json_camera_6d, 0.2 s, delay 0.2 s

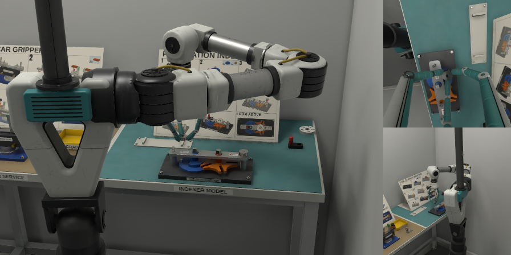R -27 26 1509, 2 90 43, 73 -31 61, 21, tips 0 -16 199, 15 10 199, -14 9 199. Base. Camera 766, -2 -90 -43
{"arm": {"position": [-0.027, 0.026, 1.509], "rotation": [-0.686, -0.304, 0.661, 0.728, -0.311, 0.612], "gripper": 0.021, "thumb": [0.000, -0.016, 0.199], "index": [0.015, 0.010, 0.199], "middle": [-0.014, 0.009, 0.199]}, "base": [0.000, 0.000, 0.000]}

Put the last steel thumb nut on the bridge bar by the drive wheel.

{"arm": {"position": [-0.046, 0.033, 1.489], "rotation": [-0.969, 0.123, -0.213, -0.245, -0.412, 0.877], "gripper": 0.007, "thumb": [0.000, -0.007, 0.196], "index": [0.001, 0.003, 0.195], "middle": [-0.001, 0.001, 0.194]}, "base": [0.000, 0.000, 0.000]}
